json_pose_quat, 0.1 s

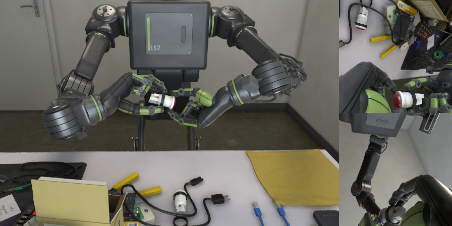R 499 -33 235, 0 97 -22, -78 14 61, 28, tips 16 25 124, 23 67 126, 6 68 125, -10 42 59, -21 40 54. L 501 2 229, -45 -89 9, -24 22 95, 14, tips 15 -27 124, 15 -68 125, 7 -45 63, -10 -43 56, -22 -42 51. Camera 1144 -31 499, -91 3 -42, 3 100 1
{"right": {"position": [0.499, -0.033, 0.235], "rotation": [0.268, -0.339, 0.706, 0.562], "gripper": 0.028, "thumb": [0.016, 0.025, 0.124], "index": [0.023, 0.067, 0.126], "middle": [0.006, 0.068, 0.125], "ring": [-0.010, 0.042, 0.059], "little": [-0.021, 0.040, 0.054]}, "left": {"position": [0.501, 0.002, 0.229], "rotation": [0.737, 0.622, -0.258, -0.055], "gripper": 0.014, "thumb": [0.015, -0.027, 0.124], "index": [0.015, -0.068, 0.125], "middle": [0.007, -0.045, 0.063], "ring": [-0.010, -0.043, 0.056], "little": [-0.022, -0.042, 0.051]}}

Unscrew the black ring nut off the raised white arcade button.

{"right": {"position": [0.499, -0.033, 0.236], "gripper": 0.013, "thumb": [0.015, 0.032, 0.123], "index": [0.023, 0.065, 0.125], "middle": [0.006, 0.066, 0.124], "ring": [-0.010, 0.042, 0.060], "little": [-0.021, 0.041, 0.053]}, "left": {"rotation": [0.736, 0.623, -0.258, -0.056], "gripper": 0.000, "thumb": [0.018, -0.051, 0.116], "index": [0.019, -0.045, 0.117], "middle": [0.007, -0.044, 0.064], "little": [-0.021, -0.042, 0.051]}}
